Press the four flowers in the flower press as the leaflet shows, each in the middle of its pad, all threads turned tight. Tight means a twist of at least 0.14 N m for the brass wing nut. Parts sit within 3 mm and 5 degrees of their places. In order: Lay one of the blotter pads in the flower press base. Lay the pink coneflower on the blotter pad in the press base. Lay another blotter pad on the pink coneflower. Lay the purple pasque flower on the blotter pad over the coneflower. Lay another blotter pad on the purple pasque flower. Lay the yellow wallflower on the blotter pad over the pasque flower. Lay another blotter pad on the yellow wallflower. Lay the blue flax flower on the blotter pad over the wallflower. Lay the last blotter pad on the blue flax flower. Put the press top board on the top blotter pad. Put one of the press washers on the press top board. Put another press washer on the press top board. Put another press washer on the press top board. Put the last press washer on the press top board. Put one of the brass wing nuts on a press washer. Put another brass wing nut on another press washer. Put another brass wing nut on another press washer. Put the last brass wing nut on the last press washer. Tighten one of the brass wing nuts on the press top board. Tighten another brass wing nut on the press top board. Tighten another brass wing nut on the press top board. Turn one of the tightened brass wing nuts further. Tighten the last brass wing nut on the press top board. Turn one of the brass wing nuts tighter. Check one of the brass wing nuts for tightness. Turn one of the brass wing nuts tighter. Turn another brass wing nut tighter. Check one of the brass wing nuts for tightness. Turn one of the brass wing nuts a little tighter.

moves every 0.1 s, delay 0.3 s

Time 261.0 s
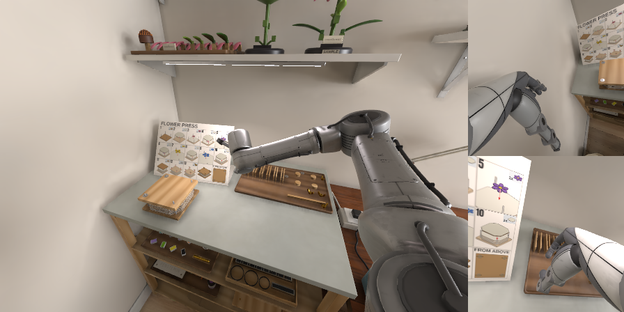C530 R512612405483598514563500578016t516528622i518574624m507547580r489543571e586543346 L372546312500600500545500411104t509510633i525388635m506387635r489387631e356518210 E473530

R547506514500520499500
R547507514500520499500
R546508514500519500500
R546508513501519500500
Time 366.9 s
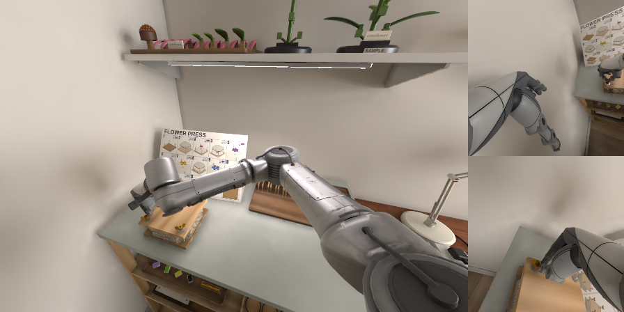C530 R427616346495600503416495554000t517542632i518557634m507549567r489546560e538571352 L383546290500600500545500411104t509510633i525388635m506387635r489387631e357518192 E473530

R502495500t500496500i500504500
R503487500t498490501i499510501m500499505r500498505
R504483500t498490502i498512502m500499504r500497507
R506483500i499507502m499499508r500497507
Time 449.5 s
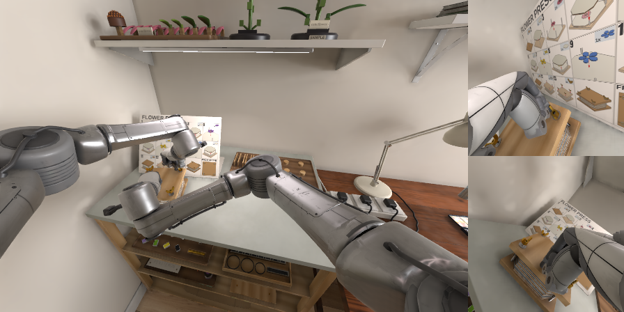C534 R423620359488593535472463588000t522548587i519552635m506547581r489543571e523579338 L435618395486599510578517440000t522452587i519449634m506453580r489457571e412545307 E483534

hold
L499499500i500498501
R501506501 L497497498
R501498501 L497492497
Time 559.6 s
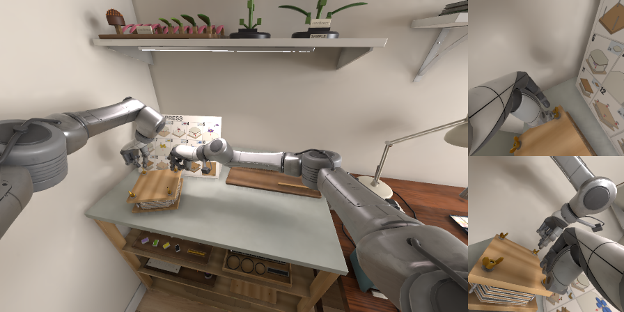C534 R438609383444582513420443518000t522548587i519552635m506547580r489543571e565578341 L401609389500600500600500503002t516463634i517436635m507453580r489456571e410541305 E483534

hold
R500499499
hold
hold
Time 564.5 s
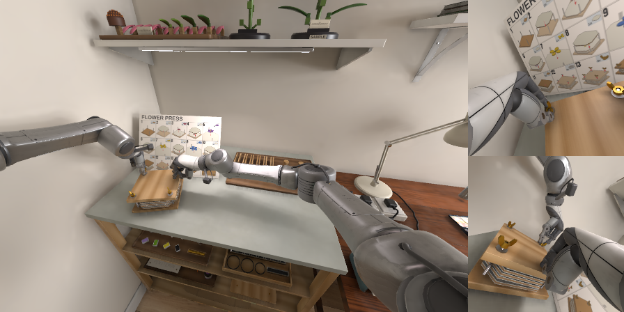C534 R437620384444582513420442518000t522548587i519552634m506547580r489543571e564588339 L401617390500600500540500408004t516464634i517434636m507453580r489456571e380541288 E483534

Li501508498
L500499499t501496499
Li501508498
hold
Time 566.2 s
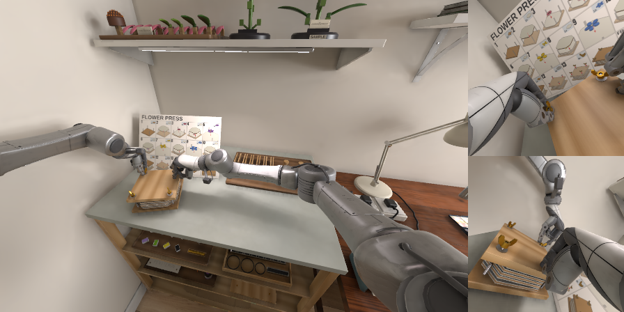C534 R437621384444582513420442518000t522548587i518552635m506547580r489543571e563589339 L401617390500600500507500400005t516463634i516431636m507453580r489456571e375547284 E483534

Lt501498499i504522493
Li504523492
Ri499502500 Lt500499499i504524492
L501499498499499500500i504524491
L501499498499490500500i504525491e507490505
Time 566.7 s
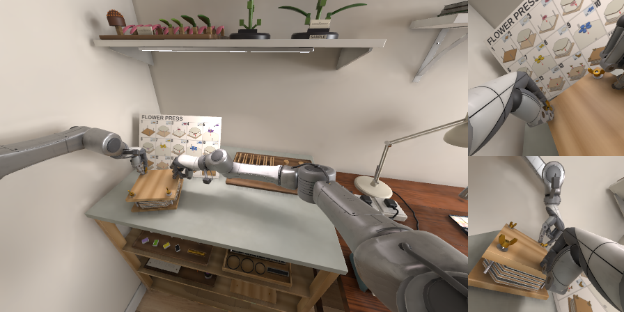C534 R437621383444582513420442518000t522548587i519553635m506547580r489543571e564588339 L401617390500600501502501400004t517462634i516430637m507453580r489456571e374548283 E483534

Ri499503500 L501499498500483500500i504525491
R501504499500500500500 L501499497500479500500i502513496
L501498497499478500500t501492498m500500497r500500498
Ri499503501 L502499497499478500500t501487496i502514495r500500497
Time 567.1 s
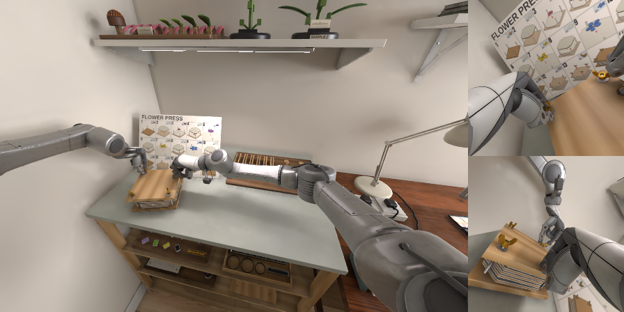C534 R437621383444582512420442518000t522548587i518553635m506547580r489543571e564588339 L401617390500600501514501401004t516463634i516433636m507453580r489456571e375546284 E483534

R501499499 L501496498500482500500t501488496i503515495m500500496r500500497
R500490499i499502500 L501492498t500492497i502514495m500500497r500500497
R499482499i500500499 L501488497t499497499i501507498m500500497r500500497
R499476499i500498499 L501484497t499499500i501506498m500500497r500500497
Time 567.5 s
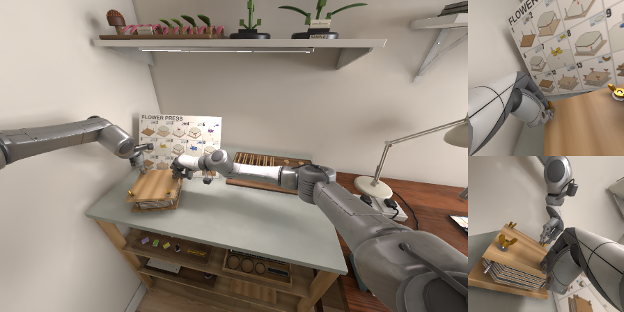C534 R437621383443582512420442518000t522548587i518554635m506547580r489543571e564589338 L401616390501600501544501410000t517458633i517435635m507453578r489456569e380540288 E483534

R501475498i500499500 L501484498t499501501i500501500m500500497r500500497
R501478499i500497500 L501487499t499508502i499493502m500500506r500500506
R501486499 L501493499t499507502
R501493500 Lr500500506
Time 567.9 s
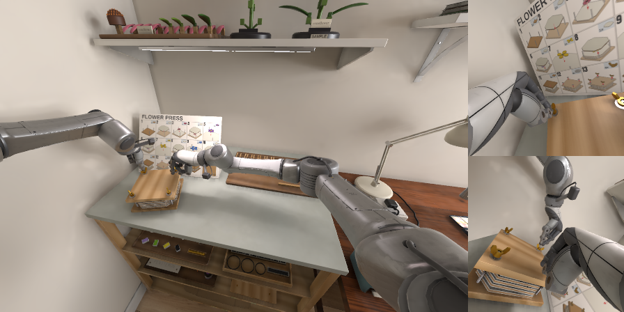C534 R438613383444582513420442518000t522548587i518554635m506547580r489543571e565583340 L401612389500600501548501412000t518456632i518443633m507453574r489456565e382536288 E483534

hold
hold
L500496498500497500500
R501499497 L500492497500494500500
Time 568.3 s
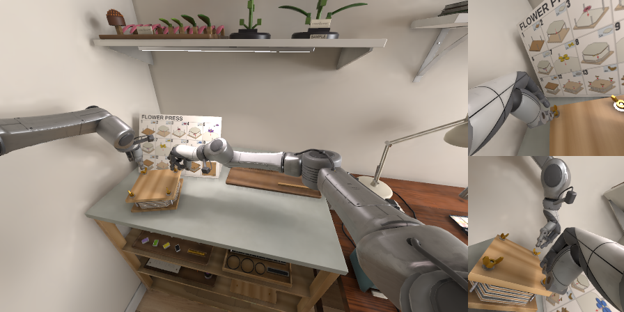C534 R438609383444582512420442518000t522548587i519552635m506547580r489543571e566577341 L401609389500600501548501412002t516462634i517436635m507453580r489456571e381535288 E483534

R501498497500501500500 L501486495500490500500
R501498497 L501482492500487500500
R501498496500502500500 L501478490499484499500
R501498495 L501476488499481499500
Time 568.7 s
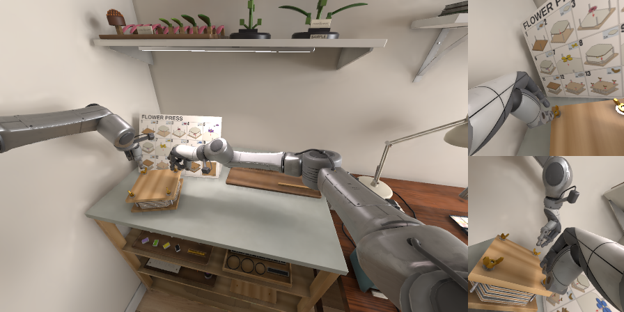C534 R438609383444582512420442518000t522548587i519552635m506547580r489543571e566577341 L401608389500600501553500415002t516463634i517436635m507453580r489456571e382534288 E483534

R501497495500503500500 L502477486499480499500
R501498494500503500500 L502478485499480500500
R500497493500503499500 L502481482499480500500
R500498492500503499500 L502483480499480500500
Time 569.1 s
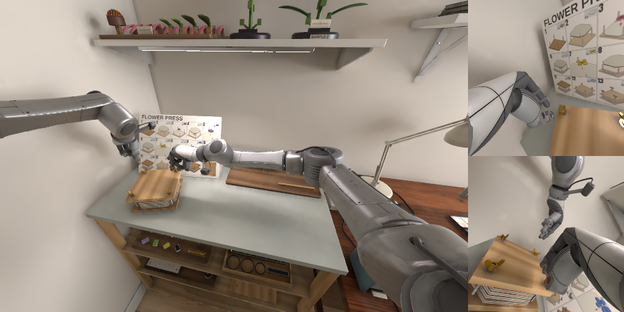C534 R438608382444582514421443520000t522548587i519552635m506547580r489543571e567575342 L401599385502600501572499431002t516463634i517436635m507453580r489456571e384528288 E483534

R500497492501504500500 L502486479499480499500
R501498491501504500500 L502490478498480499500
R500498491500505500500 L503494477498480500500
R500498490500505500500 L504499476499480500500
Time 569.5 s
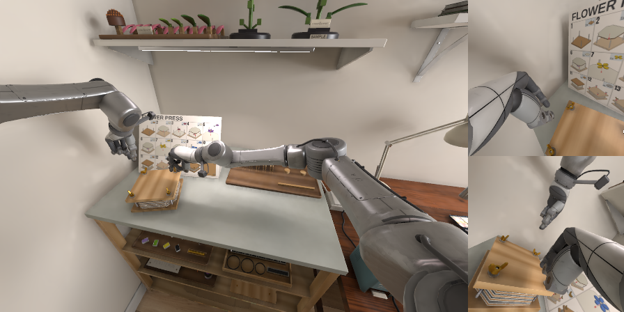C534 R438608380445582516421443524000t522548587i519552635m506547580r489543571e567569343 L401591378502600501589498455002t516463634i517436635m507453580r489456571e387522287 E483534

R500498490500505500500 L503504477499480501500
R501499491500504499500 L502508478498480501500
R501499491500504499500 L503512480498480500500
R501500492500504500500e493484501 L502516483499480500500
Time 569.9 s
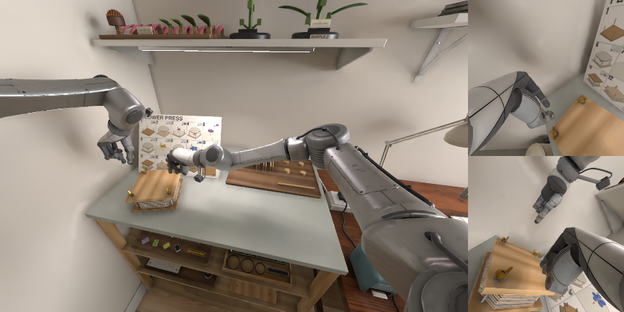C534 R438607376446582521424442529000t522548587i519552635m506547580r489543571e567559344 L402590369503600501598497482002t516463634i517436635m507453580r489456571e388519287 E483534

R500500493500503500500 L502519485499480501500
R500500493500502500500 L502519487499481501500
R500501494500502500500 L502520490499481501500
R500501495501502500500 L501519492499482501500
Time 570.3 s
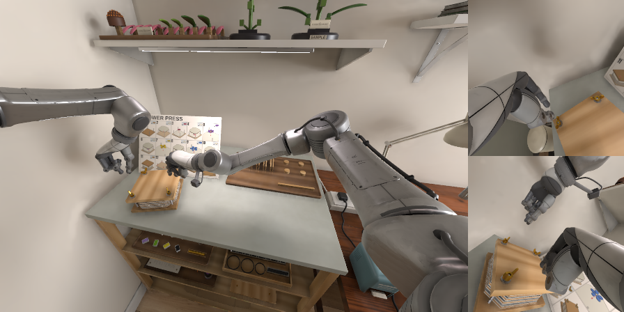C534 R438608373448582524425443534000t522548587i519552635m506547580r489543571e564551345 L403596361502600501599498512002t516463634i517436635m507453580r489456571e389522289 E483534

R500500495501502500500 L501517494499484500500
R500500496500502500500 L500515495500486500500
R500500496 L500512496500489501500
R500500497500501500500 L500509497500492501500
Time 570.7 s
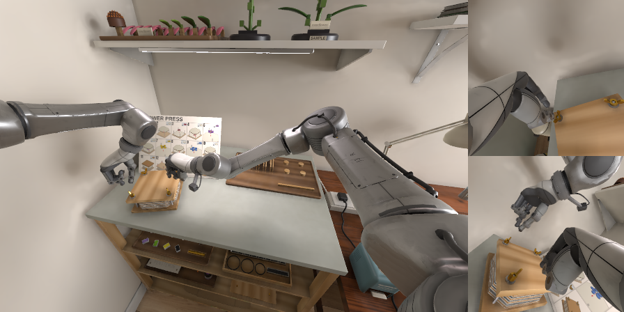C534 R438609372448582526426442536000t522548587i519552635m506547580r489543571e563548345 L403605357500600500593500538002t516463634i517436635m507453580r489456571e391528293 E483534

R500500497 L501505498500495500500
L501503498500496500500
hold
L500500499
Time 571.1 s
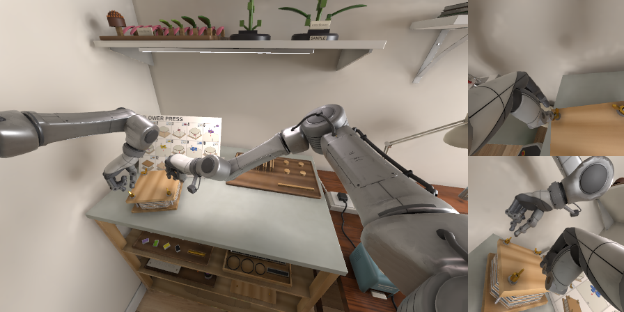C534 R438610371449582526427443537000t522548587i519552635m506547580r489543571e562547345 L403610357500600500586500551002t516463634i517436635m507453580r489456571e393533295 E483534

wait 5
L501499499
hold
hold
hold
R501506499 L501503499
R502513499 L502507500501501500500
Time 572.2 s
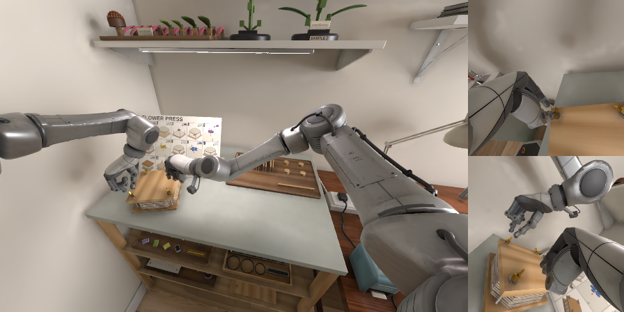C534 R438610371449582526427443537000t522548587i519552635m506547580r489543571e561547345 L404610357500600500585500553002t516463634i517436635m507453580r489456571e393534296 E483534

R502516499 L502510500
R501514499e499516501 L501510499
R500513499e497514500 L500509498e505506504
R500512499 L500508498e505505504
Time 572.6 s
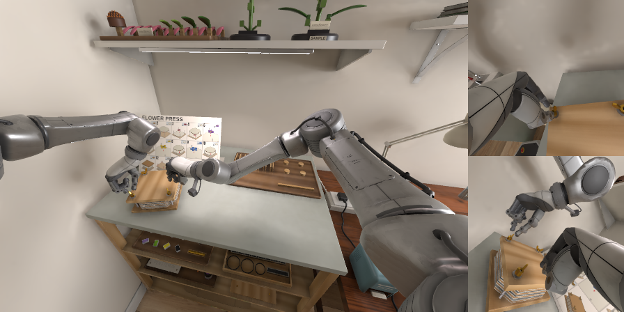C534 R438614371449582526427443537000t522548587i519552635m506547580r489543571e562550345 L404613357500600500585500553002t516463634i517436635m507453580r489456571e393535296 E483534

R500509499 L500504499
R501509498 L501504499500502500500
R500507498 L501501499500511500500
R500507498 L501500499500520500500
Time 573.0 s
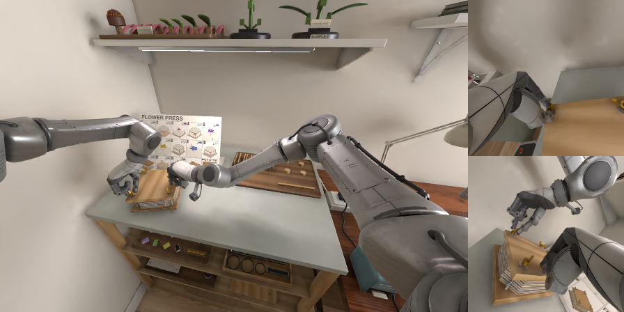C534 R438618371449582526427443537000t522548587i519552635m506547580r489543571e561554345 L404616357500600500585500553002t516463634i517436635m507453580r489456571e394535297 E483534

L500499499500516500500i500501500
R500505499
hold
Ri500497499 Li500502500
